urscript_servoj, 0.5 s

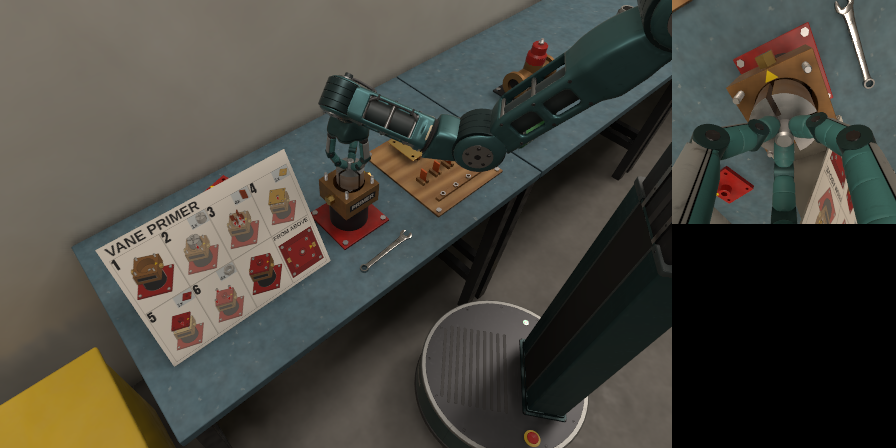R joints 4 29 78 -42 -103 -102, 530 -108 193, -1 -1 -100, 7 100 -1, 9, tips 0 -13 152, 12 7 152, -11 6 152. Torso joints 831. Base. Camera 395 659 950, 14 -60 -78, -98 -19 -2
servoj([0.0783, 0.5113, 1.3680, -0.7310, -1.8036, -1.7821])
rq_move(239)
set_thumb([0.000, -0.013, 0.152])
set_index([0.012, 0.007, 0.152])
set_middle([-0.011, 0.006, 0.152])
set_torso([0.831])
set_base([0.000, 0.000, 0.0000])

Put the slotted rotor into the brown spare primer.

servoj([0.0782, 0.5040, 1.3375, -0.7256, -1.7754, -1.7562])
rq_move(230)
set_thumb([0.000, 0.010, 0.138])
set_index([-0.015, -0.009, 0.131])
set_middle([0.017, -0.011, 0.129])
set_base([0.000, 0.000, -0.0001])
